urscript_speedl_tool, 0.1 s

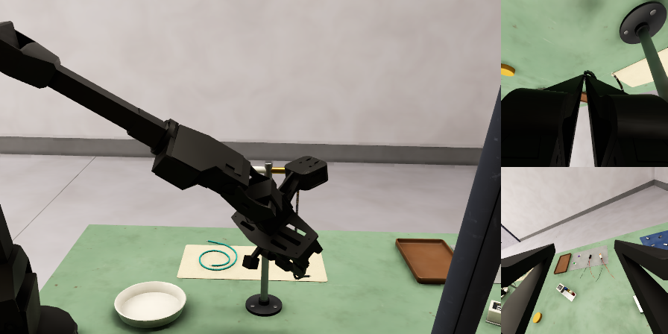R 711 160 584, -21 21 96, 92 37 12, 66. L 81 382 682, 48 81 34, -58 0 81, 2. Camera 487, 1 31 95, 100 -2 0

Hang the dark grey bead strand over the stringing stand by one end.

speedl(in_tool([0.000, 0.000, 0.000, 0.00, 0.00, 0.00]), a=5) # right
rq_move(0) # right
speedl(in_tool([0.000, 0.000, 0.000, 0.00, 0.00, 0.00]), a=5) # left
rq_move(100) # left
